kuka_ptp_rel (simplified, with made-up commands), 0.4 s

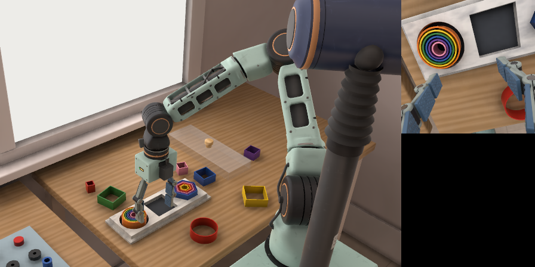R joints -136 -51 -107 121 -61 59 63, 428 88 71, 0 0 -100, 0 -100 0, 91. Torso joints 385. Base. Camera -376 784 970, 58 -62 -52, -70 -71 7

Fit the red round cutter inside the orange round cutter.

PTP_REL {A1 14.71, A2 4.25, A3 5.52, A4 13.12, A5 -0.89, A6 -4.27, A7 -1.01}
